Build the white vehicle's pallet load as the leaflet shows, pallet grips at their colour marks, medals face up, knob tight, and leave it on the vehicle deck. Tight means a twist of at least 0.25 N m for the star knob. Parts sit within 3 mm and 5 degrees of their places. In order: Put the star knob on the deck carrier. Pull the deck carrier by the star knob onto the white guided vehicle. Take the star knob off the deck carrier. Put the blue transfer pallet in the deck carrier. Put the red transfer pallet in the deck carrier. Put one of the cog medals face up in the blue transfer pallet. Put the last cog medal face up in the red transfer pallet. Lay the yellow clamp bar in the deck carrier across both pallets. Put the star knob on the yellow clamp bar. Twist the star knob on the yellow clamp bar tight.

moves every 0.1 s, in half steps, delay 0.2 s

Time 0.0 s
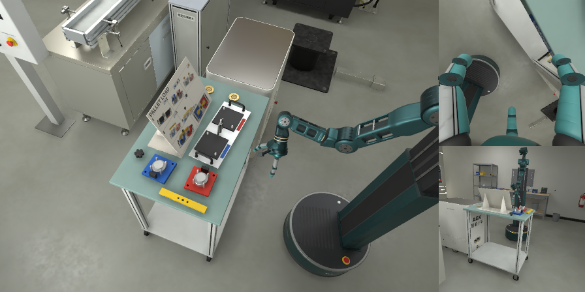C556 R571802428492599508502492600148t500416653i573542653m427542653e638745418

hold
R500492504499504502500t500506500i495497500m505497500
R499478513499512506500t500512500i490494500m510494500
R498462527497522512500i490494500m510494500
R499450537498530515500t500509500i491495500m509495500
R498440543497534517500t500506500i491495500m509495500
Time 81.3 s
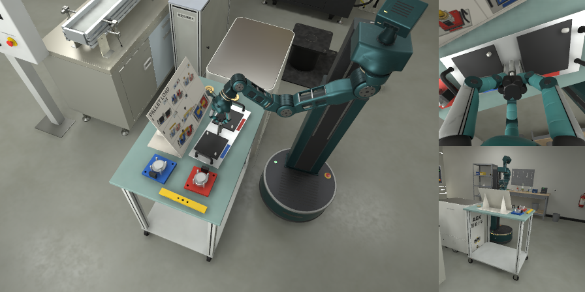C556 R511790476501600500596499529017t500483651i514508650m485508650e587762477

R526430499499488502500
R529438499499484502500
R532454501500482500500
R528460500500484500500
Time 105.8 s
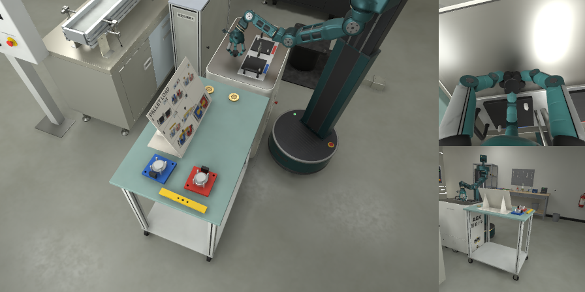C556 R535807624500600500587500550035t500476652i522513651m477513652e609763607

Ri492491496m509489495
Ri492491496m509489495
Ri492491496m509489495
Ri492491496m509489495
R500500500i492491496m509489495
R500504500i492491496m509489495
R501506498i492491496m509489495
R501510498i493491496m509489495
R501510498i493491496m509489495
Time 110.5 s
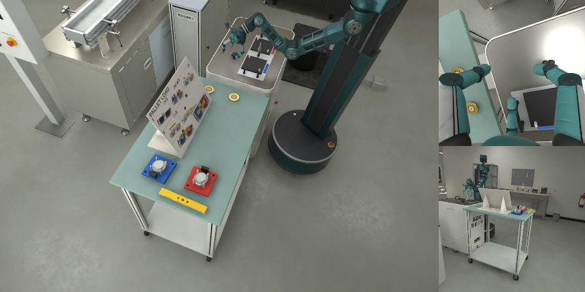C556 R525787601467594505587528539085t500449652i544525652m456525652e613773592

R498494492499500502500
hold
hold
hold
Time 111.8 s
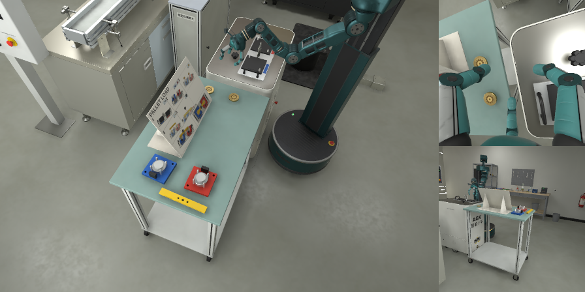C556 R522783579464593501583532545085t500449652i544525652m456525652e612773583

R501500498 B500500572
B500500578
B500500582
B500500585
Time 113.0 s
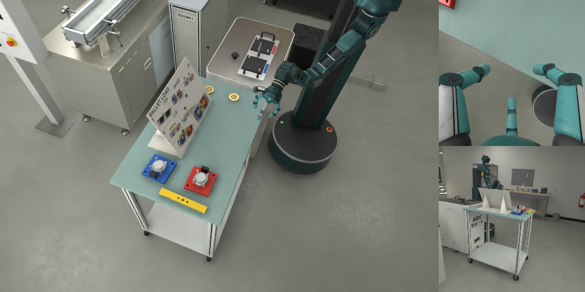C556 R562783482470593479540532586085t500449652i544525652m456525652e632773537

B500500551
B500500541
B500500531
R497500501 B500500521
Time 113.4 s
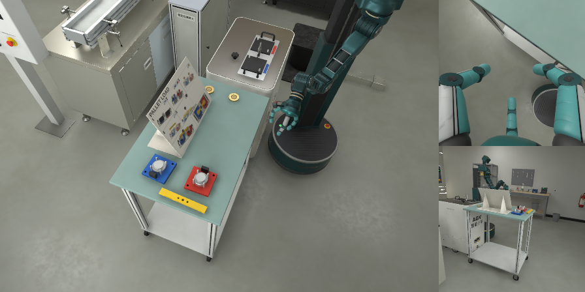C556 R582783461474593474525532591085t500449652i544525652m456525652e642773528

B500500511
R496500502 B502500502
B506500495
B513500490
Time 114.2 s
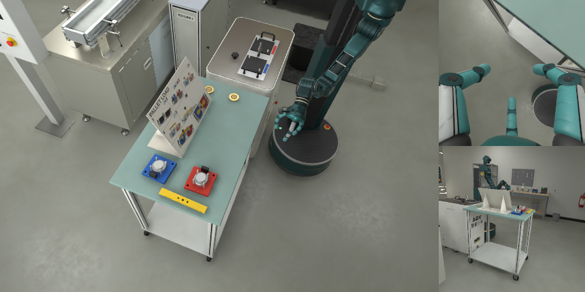C556 R587783452475593473521532592085t500449652i544525652m456525652e645773522

B544499471
B549498466
R499502497 B554498462
B559498460
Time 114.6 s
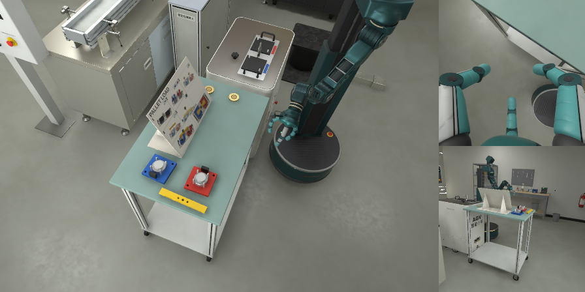C556 R579783446474593475527532591085t500449652i544525652m456525652e641773510

B563498457
B566497453
B569497451
B573497450
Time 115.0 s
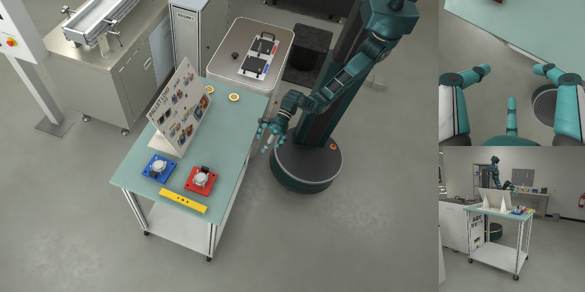C556 R562783434470593479539532586085t500449652i544525652m456525652e633773493

B575496449
R498502499 B576496446
B577496446
B578496447
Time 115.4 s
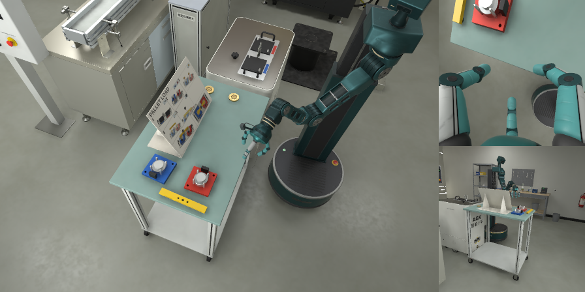C556 R544783426468593483550532581085t500449652i544525652m456525652e620773473

B579496445
B578496446
B577496447
B576496448
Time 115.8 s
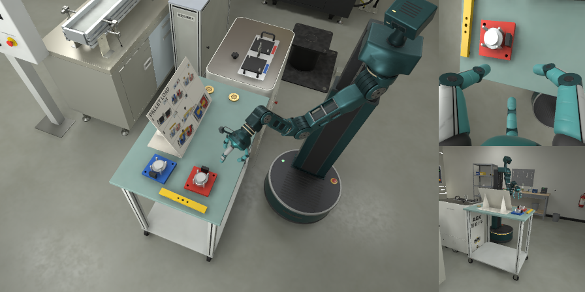C556 R517783418465593488563532571085t500449652i544525652m456525652e603773453

B574496449
B571496451
B568497453
B565497457
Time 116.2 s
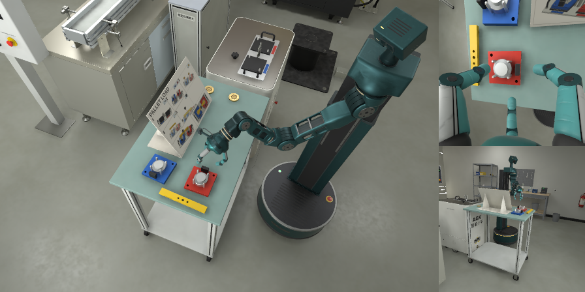C556 R494783415464593494573532560085t500449652i544525652m456525652e584773437

B560497459
B556497461
R502498501 B551498466
B546498470
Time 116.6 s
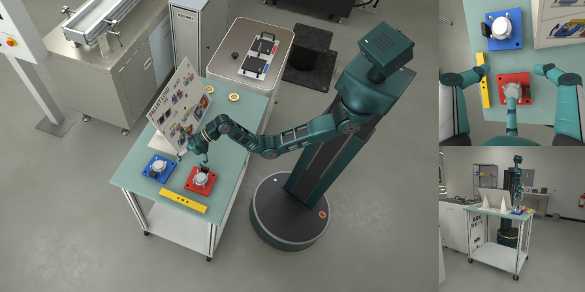C556 R474783416464593499580532550085t500449652i544525652m456525652e565773425

B540498473
B535499477
B529499483
R501500498 B522499487
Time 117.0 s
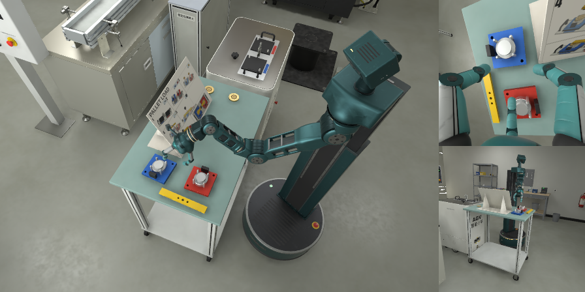C556 R460783418464593502584532543085t500449652i544525652m456525652e551773418

B516499490
B509499494
hold
hold
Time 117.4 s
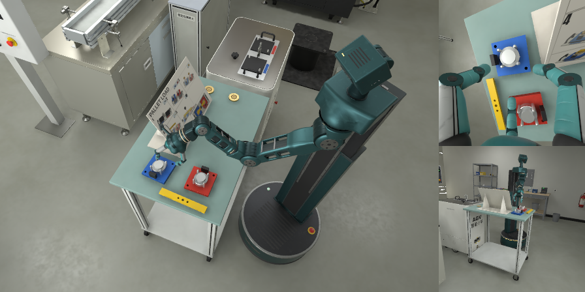C556 R453783418464593503586532540085t500449652i544525652m456525652e543773415

hold
hold
hold
hold
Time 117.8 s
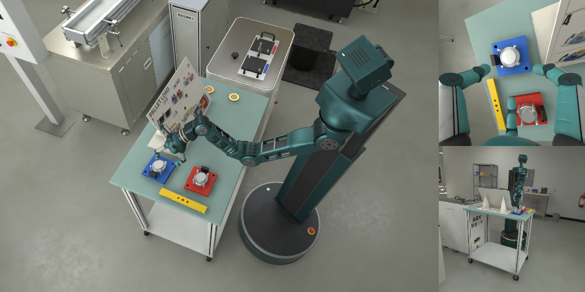C556 R453783418464593503586532540085t500449652i544525652m456525652e543773414

hold
hold
hold
hold
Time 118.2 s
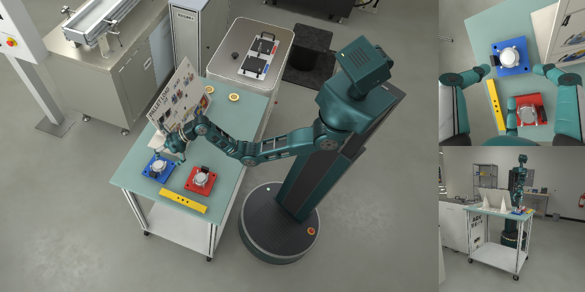C556 R453783418464593503586532540085t500449652i544525652m456525652e543773415

R486512496497506498500 B500500500
R470526492492514493500
R453542489490524489500
R447550492489528484500
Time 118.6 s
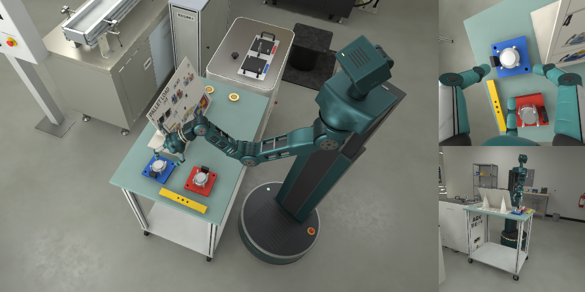C556 R452784418464593503587532538085t500449652i544525652m456525652e542773415

R450548503489528479500
R457540514490524478500
R471530518492518482500
R485520514497512486500
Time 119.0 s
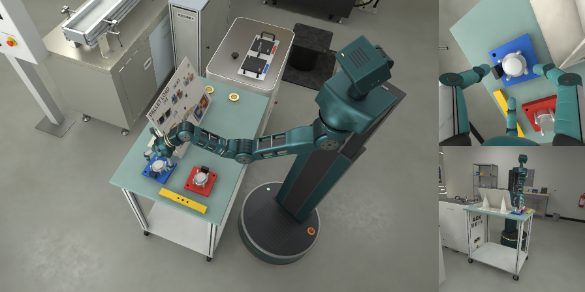C556 R442794417478597500596522517085t500449652i544525652m456525652e535764413

R495508509500506493500
hold
R500500500
R500500500499500502500
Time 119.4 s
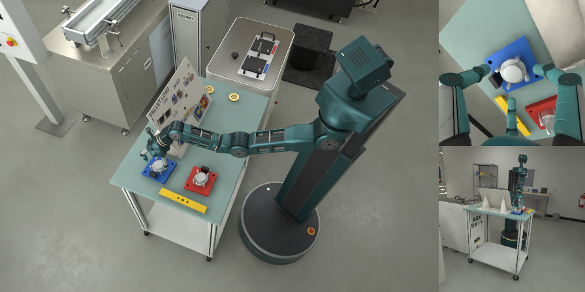C556 R439798419487599499599513510085t500449652i544525652m456525652e529754414

hold
hold
hold
R500520500t500502500i498499500m502499500
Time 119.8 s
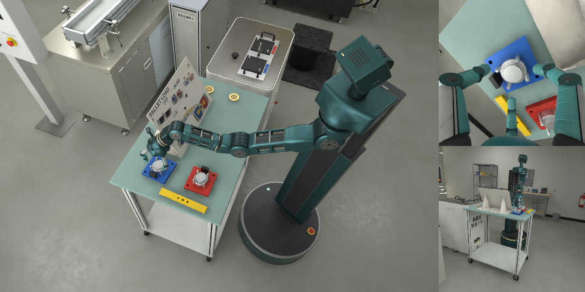C556 R439798419486599499598514510085t500449652i544525652m456525652e529754414

R497538501501500498500t500508500i491495500m509495500
R499550502t500502500i497498500m503498500
R498546499t500508499i490494499m510494499
R501544498t500498500i503502500m497502500
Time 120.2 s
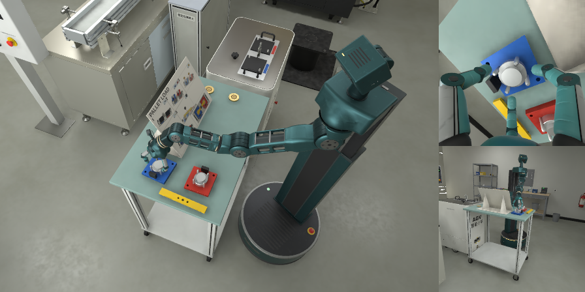C556 R439802420486599499599514510081t500451652i542524652m458524652e529754414

R500536500
R500522500t500496501
hold
R500502500
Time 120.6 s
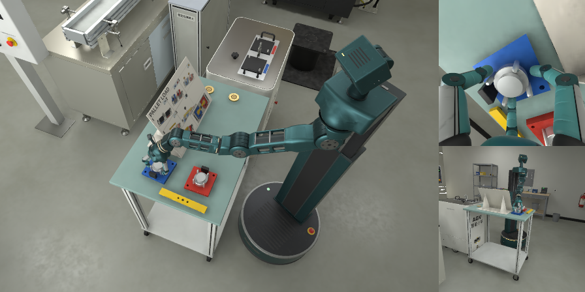C556 R439811420487599499599513510075t500453652i539523652m461523652e529754414

Rt500503500i498499501m502499501
Rt500509500i493496501m507496501
Rt500512500i490494500m510494500
Rt500512500i489494500m510494500
Rt500503499i496498499m504498499
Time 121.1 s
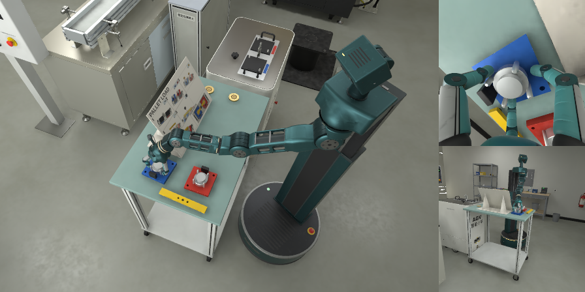C556 R439811420487599499599513510075t500455653i540523653m460523652e529754414

Rt500511496i488493495m515491495
Rt500521493i477487490m527484489
Rt500525491i473484487m532482486
hold
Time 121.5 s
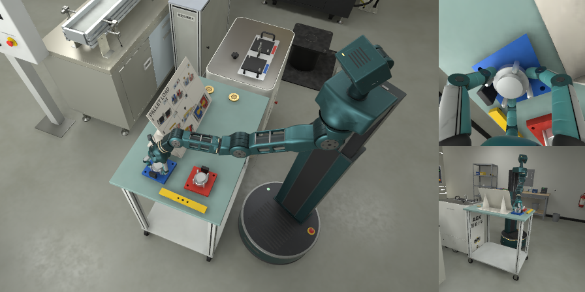C556 R439811419487599499599513510061t500460652i532518652m465520652e529754414

Ri474485488
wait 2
R500480500
R502460501
R504436498501496505500
R513428494504490509500
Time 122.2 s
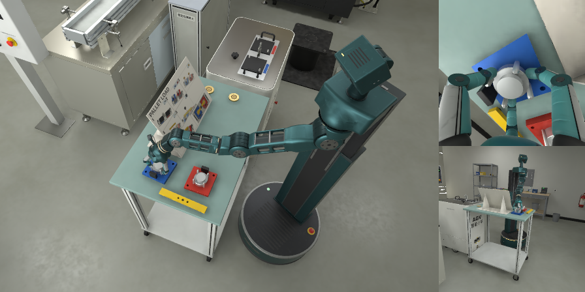C556 R439811420488599499599512510059t500462652i531518651m466520652e529754414

R529432487508482514500
R543444482510476518500
R554450483512472519500
R562452490510470518500
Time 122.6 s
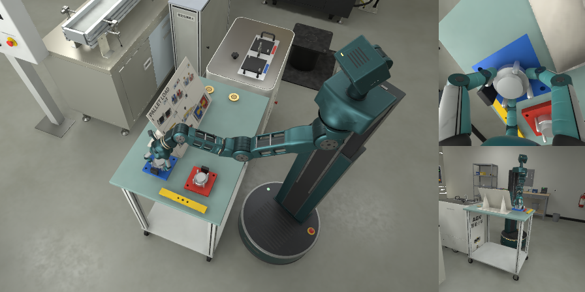C556 R442799418481598501596519519059t500462652i531518651m466520652e533761413

R572444501510468515500
R582440511510466511500
R587438519511466504500
R587440526512468500500
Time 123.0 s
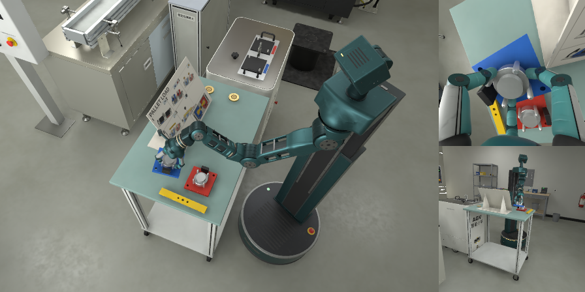C556 R455790417469595504587527541059t500462652i531518651m466520652e543774413

R583444529512470500500
R578450530510474499500
R561460522508480498500
R542468516505486499500
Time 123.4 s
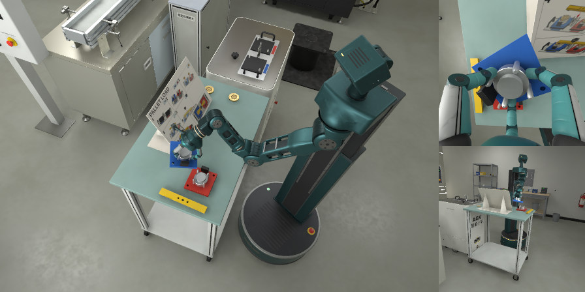C556 R472780421467594505576523561059t500462652i531518651m466520652e548778418

R521480508503492499500
hold
hold
Ri474486489m530481487
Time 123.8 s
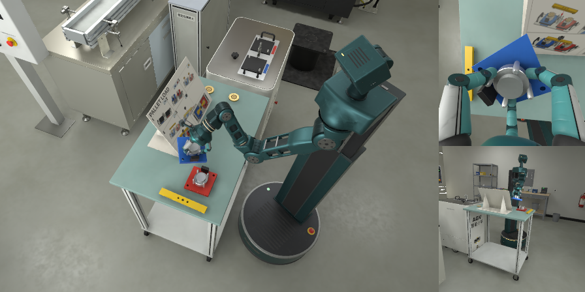C556 R480776424467594505571521568059t500462652i531518651m466520652e549778422

Ri474486489m530481487
Ri474486489m530481487
R505492499i474486489m530481486
Ri474486489m530481486
Rm530481486
Ri474486488m530481486
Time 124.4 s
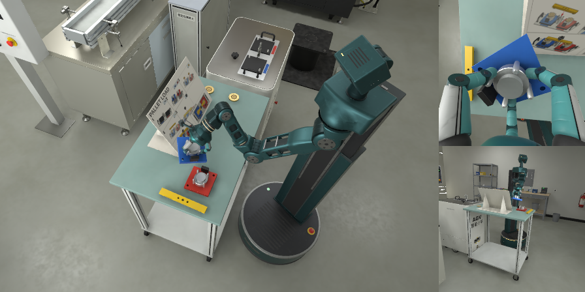C556 R479776424468595505571520568059t500462652i531518651m465520652e549778422

Ri474486488m530481486
Ri474486488m530481486
Ri474486488m530481486 B498500501
Ri474486488m530480486 B494500504
Ri474486488m530480486 B487500509
R506490501i474486488m530480486 B479500515
Ri474486489m530480486 B471500520
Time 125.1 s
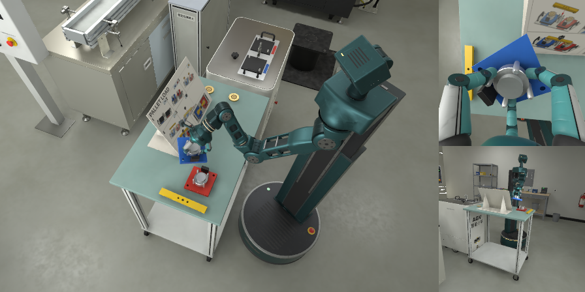C556 R480776424468595505570520568059t500462652i531518651m465520652e550778422

Ri474486489m530480486 B464499524
R506492501i474486489m530480486 B457499529
Ri474486488m530480486 B451499533
Ri474486488m530480486 B445498536
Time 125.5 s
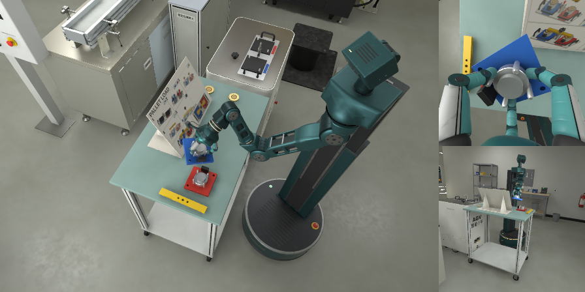C556 R488776423468595503567520572059t500462652i531518651m465520652e557778425

R503492502499498502500i474486489m530480486 B440498542
Ri474486489m530480486 B436498545
R505492503i474486489m530480486 B432497547
R504492500500500500500i474486489m530480486 B429497551
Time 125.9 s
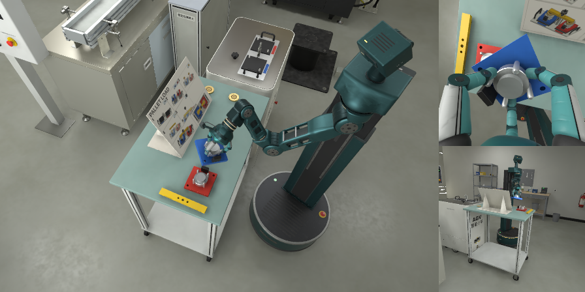C556 R504776424467594500558520579059t500462652i531518651m465520652e573778434

Ri474487489m530480486 B426496552
Ri474487488m530480486 B424496552
Ri474487488m530480486 B423496553
Ri474487489m530480486 B423496552
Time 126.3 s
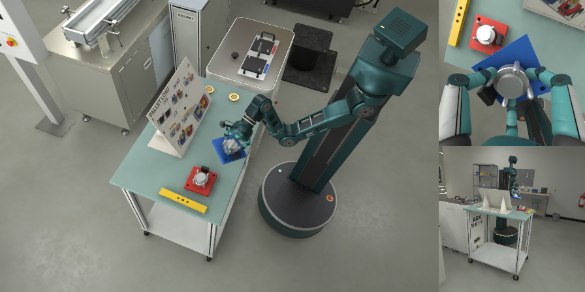C556 R524776428468594495546520586059t500462652i531518652m465520652e591778447

Ri474487489m530480486 B424496553
Ri474487489m530480486 B425496552
Ri474487489m530480486 B426496551
Ri474487489m530480486 B429497548
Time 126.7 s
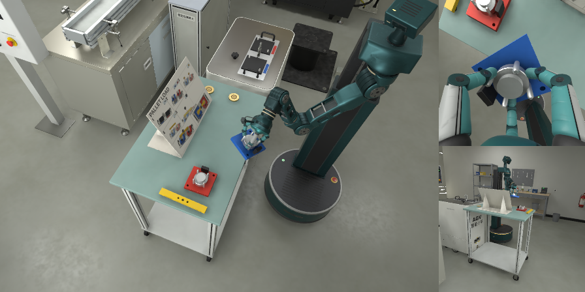C556 R546776436469594490533520592059t500462652i531518652m465520652e609778465

Ri474487489m530480486 B433497545
Ri474487489m530480486 B437497543
Ri474487489m530479486 B442497541
Ri474487489m530479486 B447498536
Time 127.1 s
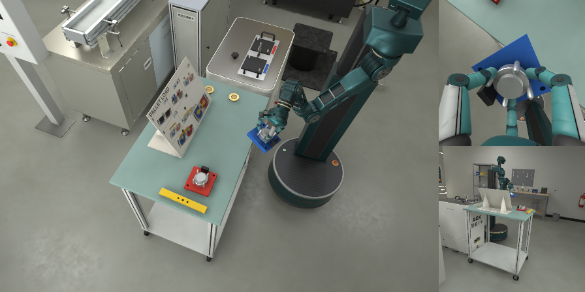C556 R563776445470594486521520596059t500462652i531518652m465520652e623778484

Ri474487489m530479486 B453498531
R500494500i474487489m530479486 B459499528
Ri474487489m530479486 B466499523
R500494500i474487489m530479486 B473499518
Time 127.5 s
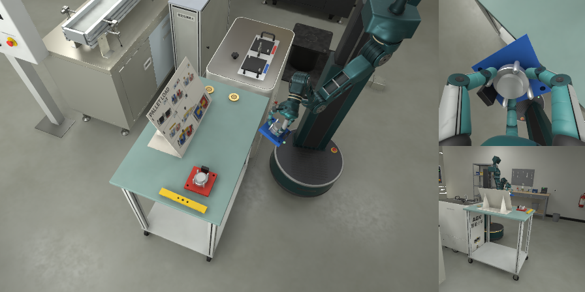C556 R578776456472594483509520598059t500462652i531518652m465520652e632778499

Ri474487489m530479486 B481499513
Ri474487489m530479486 B489499508
Ri474487489m530479486 B494499503
Ri474487489m530479486 B493499499
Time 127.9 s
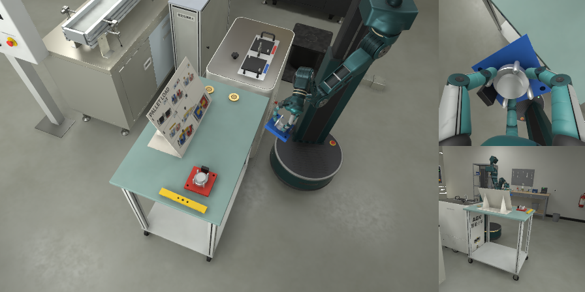C556 R584776462473594481503521598059t500462652i531518652m465520652e636778508

R502494501i474487489m530479486 B485499495
Ri474487489m530479486 B473500489
Ri474487489m530479486 B461500481
Ri474487489m530479486 B451501474
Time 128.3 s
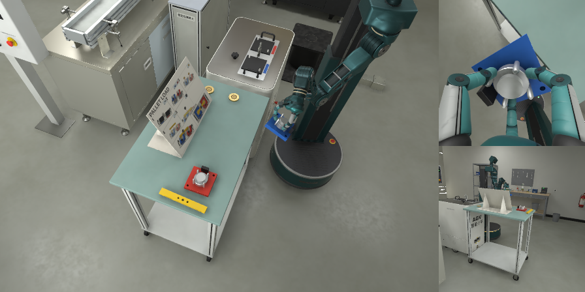C556 R585776464473595481503520598059t500462652i531518652m466520652e636778511

Ri474487489m530479486 B444501470
R501492505i474488489m530479485 B437502467
Ri474488489m530479485 B432503466
R502492504i474488489m530479485 B429503464
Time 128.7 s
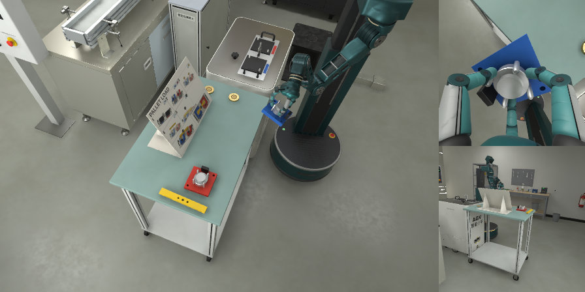C556 R582776489472595483508520598059t500462652i531518652m466520652e636778533

Ri474488489m530479485 B429503466
Ri474488489m530479485 B429503467
Ri474488489m530479485 B431503469
Ri474488489m530479485 B437503472
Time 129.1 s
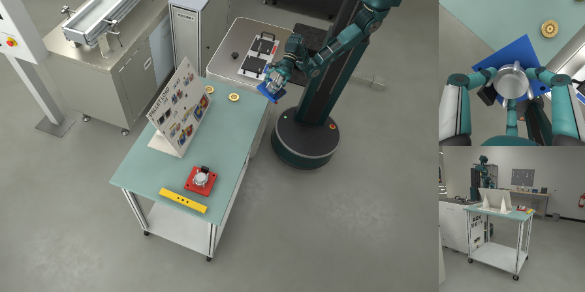C556 R579776522471595485516520597059t500462652i531518652m466520652e637778566

Ri474488489m530479485 B444502476
Ri474488489m530479485 B451502480
R503494495i474488489m530478485 B460502484
R503494495i474488489m530478485 B471501488
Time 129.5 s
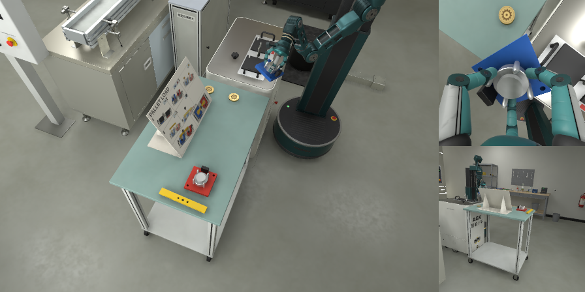C556 R580776563470594487525521595059t500462652i531518652m466520652e641778596

Ri474488489m530478485 B483501495
Ri474488489m530478485
Ri475488489m530478485
Ri475488490m530478485
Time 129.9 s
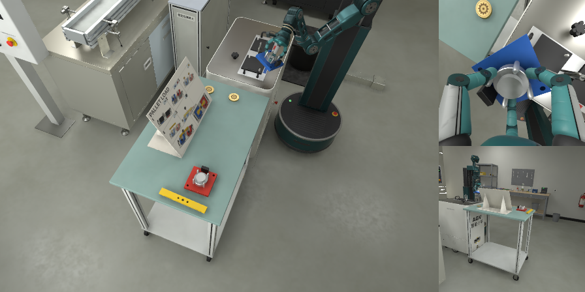C556 R582776580469594488528521594059t500462652i531518652m466520652e644778611

Ri475488490m530478485
Ri475488490m530478485
Ri475488490m530478485
Ri475488490m531478485
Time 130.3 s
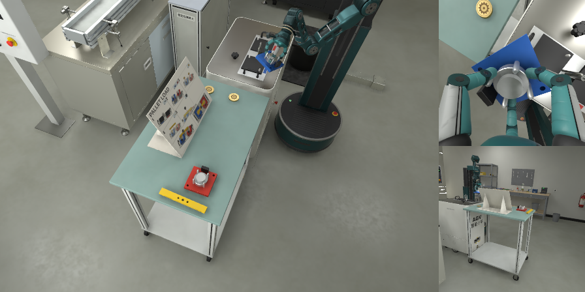C556 R582776579469595489528520594059t500462652i531518652m466520652e644778611

Ri475488490m531478485
Ri475488490m531478485
Ri475488490m531478485
Ri475488490m531478485 B500500500
